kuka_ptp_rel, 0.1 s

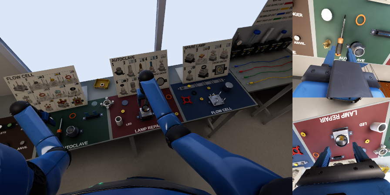R joints -27 34 66 0 -101 9, 574 33 177, 0 0 -100, -30 95 1, 70. L joints 50 22 78 3 -95 -35, 415 598 132, 10 2 -100, 26 -96 0, 39. Torso joints 845. Base. Camera 102 4 910, 57 3 -82, 6 -100 0

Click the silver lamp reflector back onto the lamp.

END
